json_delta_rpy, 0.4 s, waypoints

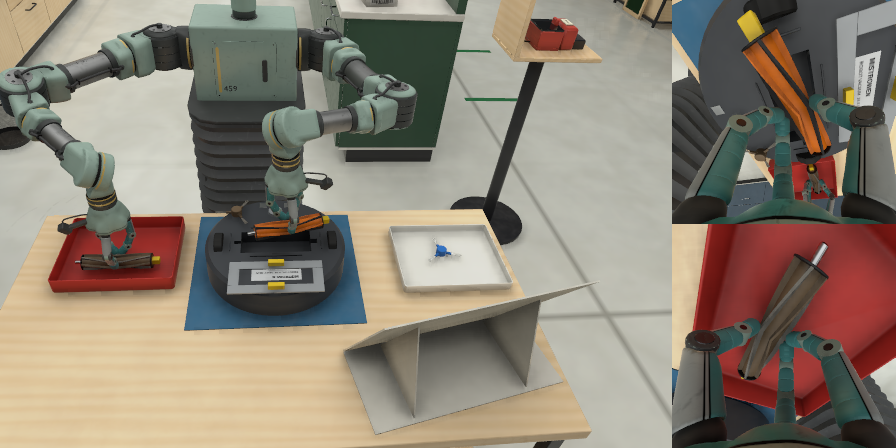R 496 -306 837, 0 0 -100, -100 1 0, 22, tips 0 -39 147, 7 7 147, -6 7 147. L 509 93 947, -3 1 -100, 97 23 -2, 20, tips 0 40 146, 6 -5 146, -4 -5 147. Base. Camera 1431 58 1720, -75 12 -65, 11 99 6

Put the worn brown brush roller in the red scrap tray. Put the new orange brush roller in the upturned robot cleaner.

{"right": {"position": {"x": -0.1, "y": -0.2, "z": 1.0}, "rotation": {"roll": -0.1, "pitch": 0.0, "yaw": 0.0}, "grip": 0.35, "thumb": {"thumb_x": 0.0, "thumb_y": -12.5, "thumb_z": 0.0}, "index": {"index_x": 18.5, "index_y": 9.9, "index_z": 0.0}, "middle": {"middle_x": -19.5, "middle_y": 8.9, "middle_z": 0.0}}, "left": {"position": {"x": -5.9, "y": -28.3, "z": -0.6}, "rotation": {"roll": -0.6, "pitch": 0.2, "yaw": -12.6}, "thumb": {"thumb_x": 0.0, "thumb_y": -19.8, "thumb_z": -5.6}, "index": {"index_x": -19.2, "index_y": 12.1, "index_z": -15.0}, "middle": {"middle_x": 20.5, "middle_y": 14.0, "middle_z": -16.9}}, "base": {"forward": 0.1, "left": 0.1, "turn_left": 0.0}}
